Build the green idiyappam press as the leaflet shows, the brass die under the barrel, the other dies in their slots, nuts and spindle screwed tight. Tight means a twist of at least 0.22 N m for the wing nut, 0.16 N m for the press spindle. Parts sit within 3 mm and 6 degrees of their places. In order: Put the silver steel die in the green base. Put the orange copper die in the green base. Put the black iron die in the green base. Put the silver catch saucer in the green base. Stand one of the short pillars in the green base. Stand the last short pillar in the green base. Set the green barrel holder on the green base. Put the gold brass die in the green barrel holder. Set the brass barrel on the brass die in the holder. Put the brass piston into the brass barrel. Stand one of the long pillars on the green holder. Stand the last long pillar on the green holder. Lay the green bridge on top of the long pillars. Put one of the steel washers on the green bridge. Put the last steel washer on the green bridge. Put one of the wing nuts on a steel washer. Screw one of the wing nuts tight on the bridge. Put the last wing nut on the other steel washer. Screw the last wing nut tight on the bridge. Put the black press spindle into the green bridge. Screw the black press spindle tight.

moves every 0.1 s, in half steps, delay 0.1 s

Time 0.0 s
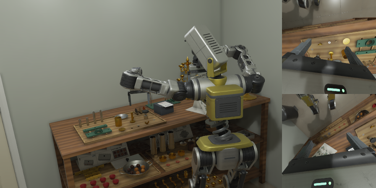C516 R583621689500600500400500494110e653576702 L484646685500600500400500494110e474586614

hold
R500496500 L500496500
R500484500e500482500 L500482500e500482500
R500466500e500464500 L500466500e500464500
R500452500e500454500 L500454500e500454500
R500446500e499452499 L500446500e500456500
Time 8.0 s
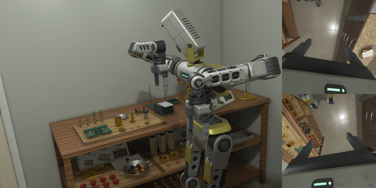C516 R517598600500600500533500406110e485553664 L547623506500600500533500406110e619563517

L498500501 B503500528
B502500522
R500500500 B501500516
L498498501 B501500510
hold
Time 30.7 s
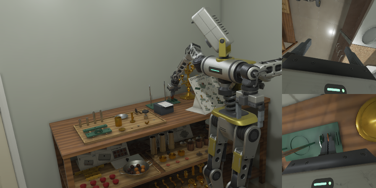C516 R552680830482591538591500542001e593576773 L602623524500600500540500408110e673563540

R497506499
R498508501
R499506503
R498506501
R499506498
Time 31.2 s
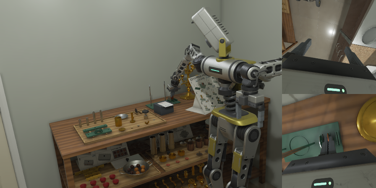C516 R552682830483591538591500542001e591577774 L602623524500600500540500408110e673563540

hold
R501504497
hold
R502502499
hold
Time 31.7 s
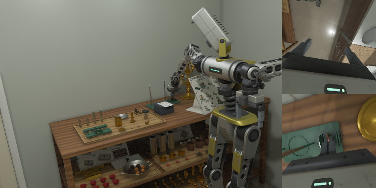C516 R552683829483591538591500542001e591577774 L602623524500600500540500408110e673563540

R501502502
hold
R498502501
hold
R499500498
hold
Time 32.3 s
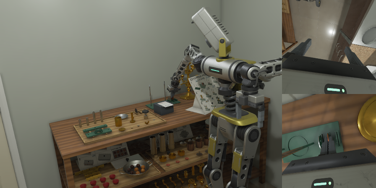C516 R552683830483591538591500542001e591577774 L602623524500600500540500408110e673563540

hold
R500502500
R500504500
R500504500
hold
hold
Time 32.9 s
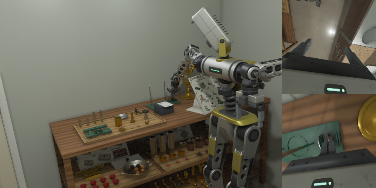C516 R552684830483591538591500542001e590578774 L602623524500600500540500408110e673563540

R500500500500500500513
hold
hold
hold
R500498500
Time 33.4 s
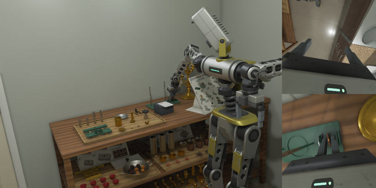C516 R552684830482591538591500542014e590578774 L602623524500600500540500408110e673563540

R504478491
R511450478
R509428466
R500422457498500501508e531428477
R469444446e508448482
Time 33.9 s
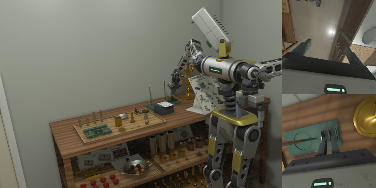C516 R553671823482591538591500542022e594564770 L602623524500600500540500408110e673563540

R434476440e477476492
R411500436e460502501
R408506438e463516506
R411504439500502500500e464524508
R411502439
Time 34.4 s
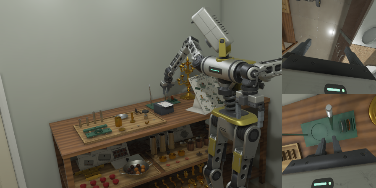C516 R532668807483591538591500541022e586564770 L602623524500600500540500408110e673563540

R408504438
R408504438
R409504440
R411504439
R411504439
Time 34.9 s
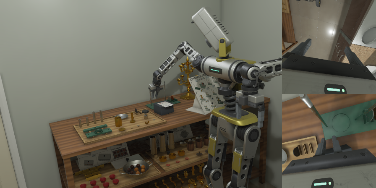C516 R508669790483591538591500541022e574574771 L602623524500600500540500408110e673563540

R409504440
R409504440
R410502437
R411502439501500502500
R414504442
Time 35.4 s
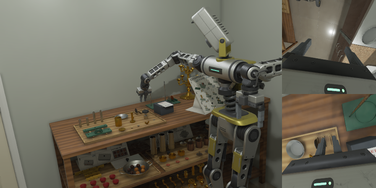C516 R484670774483591538591500541022e557590767 L602623524500600500540500408110e673563540

R433512454
R458522473
R482518487
hold
R500500500
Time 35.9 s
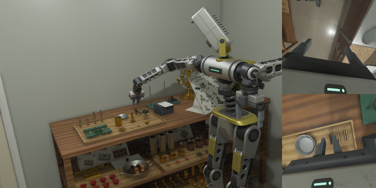C516 R473673767483591538591500541022e549599762 L602623524500600500540500408110e673563540

hold
R500502500
R501518502
R501536502
R500542500
R498536501
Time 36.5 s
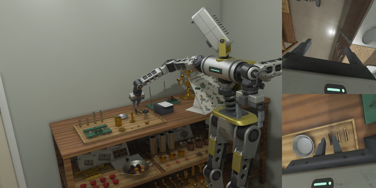C516 R473679768482591538591500541022e548601761 L602623524500600500540500408110e673563540

R500532500
R500526500
R500516500
R500506500
hold
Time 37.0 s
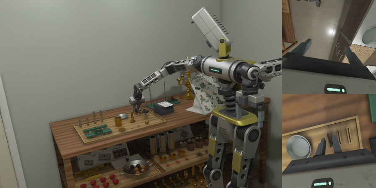C516 R473685768482591538591500541022e547604759 L602623524500600500540500408110e673563540

R500500500500500500478
R500500500
hold
hold
R500498500
R500480500
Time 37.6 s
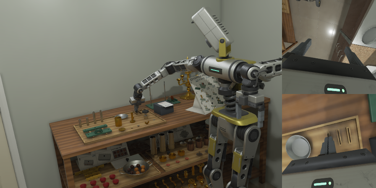C516 R473684768482591538591500541001e547604759 L602623524500600500540500408110e673563540

R500456500
R500446500
R500450500
R500470500
R500488500
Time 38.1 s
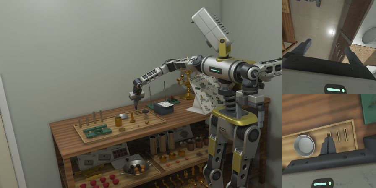C516 R473673768482591538591500541001e549599762 L602623524500600500540500408110e673563540

hold
hold
R520496521508500502500
R542490545515500508500
R562486564522500511500
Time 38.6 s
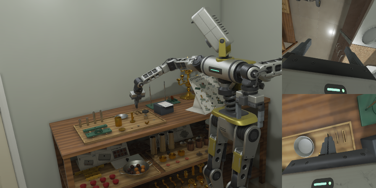C516 R478672772480588543591500541001e553595764 L602623524500600500540500408110e673563540

R570484571524502512500
R574482574526502511500
R570482571526500511500e546454518
R555486557521500509500e535464511
R539490538514502506500e521476505
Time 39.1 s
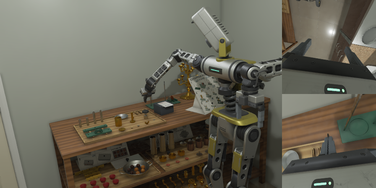C516 R495668790472574561591501541001e565582770 L603623524500600500540500408110e673563540

R523496522508502502500e510486502
R506498508e505498502
hold
hold
B499500500
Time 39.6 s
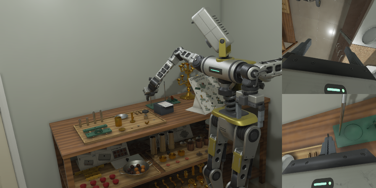C516 R498667793471571564592501540001e567581770 L602623524500600500540500408110e673564540

B491500504
B477500511
B461499518
B450499523
R503498501 L505498502 B444499526
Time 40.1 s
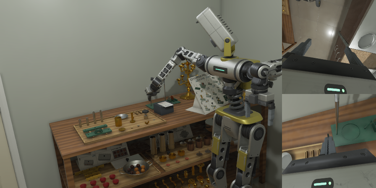C516 R505667793469571563590500544001e574581774 L622623529500600500544500410110e691564548

B444499526
R499500498 B450499524
B462499518
R497502499 L496502500 B478499511
L493502498 B490500503
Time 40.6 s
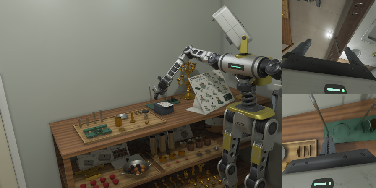C516 R516667793464571560586501551001e586581780 L653623540500600500551500414110e720563564

B489500495
R500500500 B475500488
L505498502 B458501482
B447501478
R503498503 B443501476
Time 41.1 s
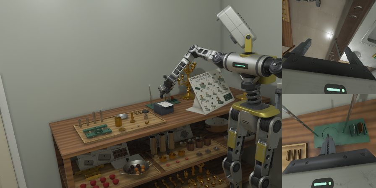C516 R535667808467571562588501547001e605581790 L660623548500600500547500412110e729564569

R500500500 B445501477
R500500500 B453501480
R499498498 B465501485
B481500492
hold
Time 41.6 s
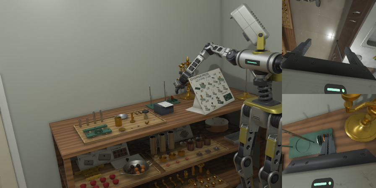C516 R564667826470571564591501541001e633581804 L672623559500600500541500409110e741564575

hold
hold
hold
hold
hold
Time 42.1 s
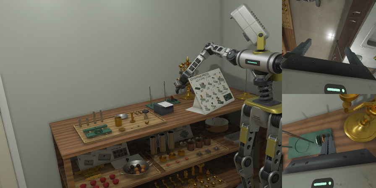C516 R563667826471571564591501541001e632581804 L671623558500600500541500409110e741564575

hold
R499524498
R497546495502498499500
R495552496
R496542497
R499522498
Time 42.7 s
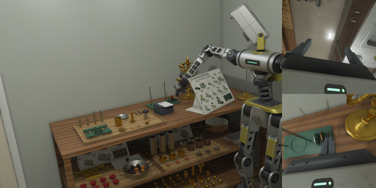C516 R562676825471571564591500542001e628586803 L671623559500600500541500409110e741564575

hold
R502500499
hold
R500500500
R497500504
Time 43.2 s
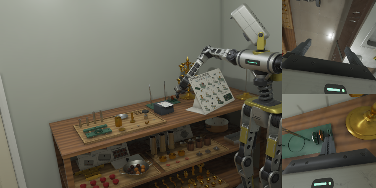C516 R563678825470571564591500542001e627587803 L671623559500600500541500409110e741564575

R496500509
R495498512
R495498512
R494498510
R496500509
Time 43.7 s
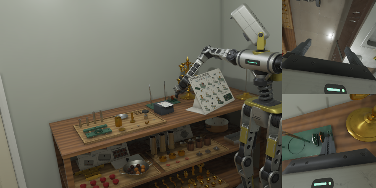C516 R561677827471571564591500542001e627587803 L671623559500600500541500409110e741564575

R494500510
R495500512
R496500509
R496500509
R495502512
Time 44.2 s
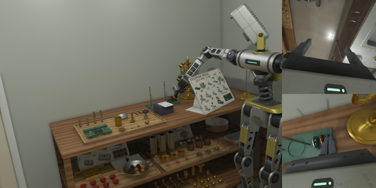C516 R560677830470571564591500542001e627588803 L671623559500600500541500409110e741564575

R495502512
R496502509
R498504505
R499510503
R500512500
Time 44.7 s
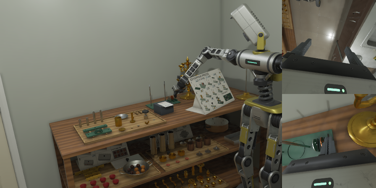C516 R559678832470571564591500542001e626589802 L671623559500600500541500409110e741564575

R500510500
R500510500
R500512500
R500502500500500500500
hold
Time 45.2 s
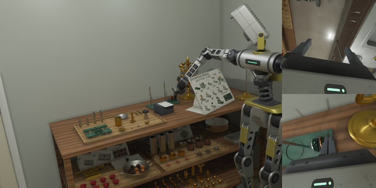C516 R559681832470571564591500542001e625590802 L671623558500600500541500409110e741564575

hold
hold
hold
hold
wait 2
R500504500
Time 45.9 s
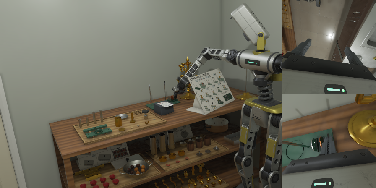C516 R559680832470570564591500542001e625590802 L671623558500600500541500409110e741564575

R500508500
R500510500
R498508501
R498506501
R499506498
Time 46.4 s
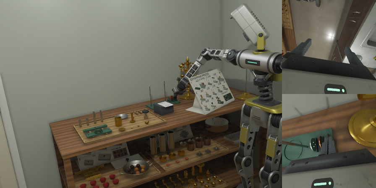C516 R559682832470570565591500542001e625591802 L671623559500600500541500409110e741564575

R500506496
R501506497
R502508499
R500508500
R501506502
